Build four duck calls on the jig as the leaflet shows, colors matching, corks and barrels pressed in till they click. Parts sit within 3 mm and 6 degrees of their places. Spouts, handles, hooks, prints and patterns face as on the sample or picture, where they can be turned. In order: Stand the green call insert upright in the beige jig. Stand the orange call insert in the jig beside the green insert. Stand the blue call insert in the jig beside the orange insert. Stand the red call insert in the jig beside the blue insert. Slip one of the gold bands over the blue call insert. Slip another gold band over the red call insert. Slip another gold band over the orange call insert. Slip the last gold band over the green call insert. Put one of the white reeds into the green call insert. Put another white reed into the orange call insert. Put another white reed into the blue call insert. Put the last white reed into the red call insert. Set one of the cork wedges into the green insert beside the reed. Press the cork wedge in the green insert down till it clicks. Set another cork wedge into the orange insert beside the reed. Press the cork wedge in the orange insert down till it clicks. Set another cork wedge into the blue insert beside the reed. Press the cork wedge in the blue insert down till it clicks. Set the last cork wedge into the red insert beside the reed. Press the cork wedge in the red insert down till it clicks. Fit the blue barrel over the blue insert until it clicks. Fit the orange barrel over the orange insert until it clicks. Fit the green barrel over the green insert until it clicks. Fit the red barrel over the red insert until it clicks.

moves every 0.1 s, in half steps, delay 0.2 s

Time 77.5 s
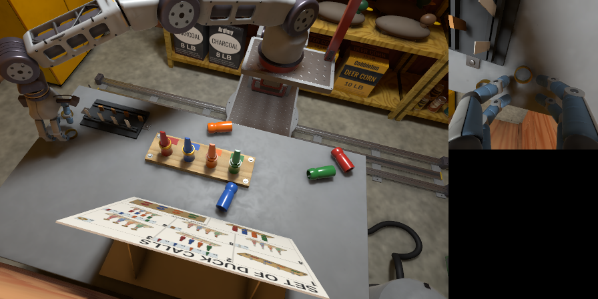C558 R388674370495600500511500401043t518470647i518529647m482529647r482471646e474598416

R500516500
hold
Rt500503500i500498500m500498500r500501500
Rt500506500i500495500m500495500r500505500
Rm500495500
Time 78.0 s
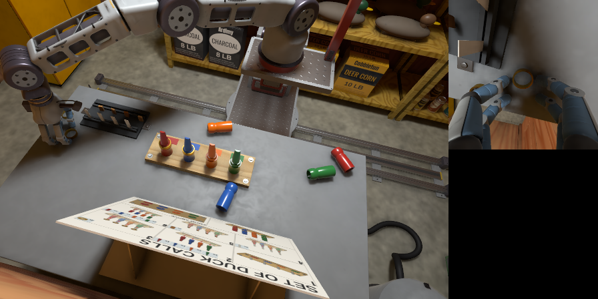C558 R388678370495600500511500401043t518470647i518529646m482529647r482471646e473600416

Ri500495500m500496500r500505500
Rt500505499i500496499m500495499r500504499
Rt500505499i500495499m500494499r500505499
Rt500505499i500495499
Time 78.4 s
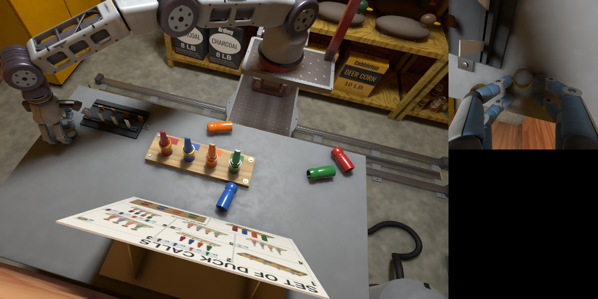C558 R388678370495600500511501401034t518475647i518525646m482524647r482475646e473600416

Rt500505499
Rm500498499
Rt500504499i500497500m500500499
Rm500501500r500499500
